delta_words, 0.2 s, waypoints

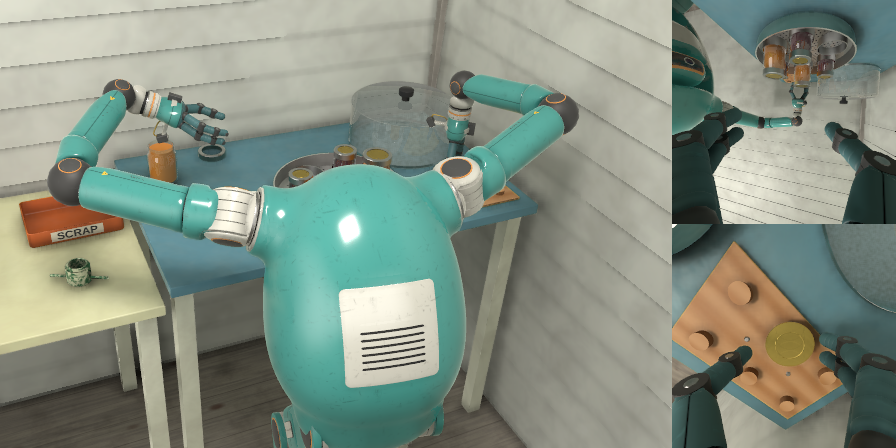R 362 994 1813, 0 100 1, 28 -1 96, 75, tips 0 -44 145, 12 47 147, -12 48 147. L -234 810 1621, 93 35 14, -15 0 99, 91, tips 0 55 145, 12 -54 147, -12 -54 146. Base. Camera 1058, 3 55 83, 100 -5 0

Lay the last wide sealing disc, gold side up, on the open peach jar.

R right 12 down 20 away 3 close 4t500500500i500498500m500497500 L right 0 open 1t500500500i500500500m500499500 B500500500
